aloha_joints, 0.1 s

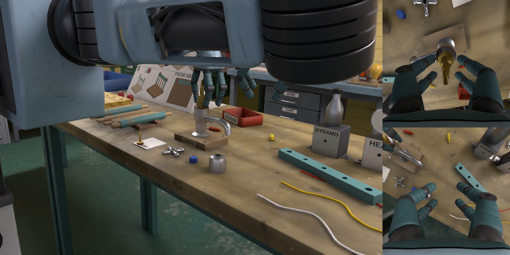R joints 93 88 -76 135 -85 80 -71, 404 -264 1048, 35 20 -92, 49 -87 0, 37, tips 18 -26 131, 19 27 131, -19 26 131, -19 -26 131. L joints 90 7 -84 80 89 -95 -36, 463 -44 980, 0 0 -100, 32 95 0, 38, tips 19 27 131, 19 -27 131, -19 -27 131, -19 26 131. Torso joints 684. Base. Camera -170 -652 1174, 65 69 -30, 73 -68 1
[1.564, 0.114, -1.468, 1.390, 1.546, -1.665, -0.621, 0.34, 0.019, 0.027, 0.131, 0.019, -0.027, 0.131, -0.019, -0.027, 0.131, -0.019, 0.026, 0.131, 1.622, 1.537, -1.318, 2.360, -1.490, 1.389, -1.236, 0.33, 0.018, -0.026, 0.131, 0.019, 0.027, 0.131, -0.019, 0.026, 0.131, -0.019, -0.026, 0.131, 0.684, 0.000, 0.000, 0.000]

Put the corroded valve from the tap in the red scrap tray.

[1.571, 0.088, -1.473, 1.386, 1.554, -1.666, -1.262, 0.34, 0.019, 0.027, 0.131, 0.019, -0.028, 0.131, -0.019, -0.027, 0.131, -0.019, 0.026, 0.131, 1.623, 1.536, -1.317, 2.359, -1.488, 1.390, -1.236, 0.33, 0.018, -0.027, 0.131, 0.019, 0.026, 0.131, -0.019, 0.026, 0.131, -0.019, -0.026, 0.130, 0.683, 0.000, 0.000, 0.000]
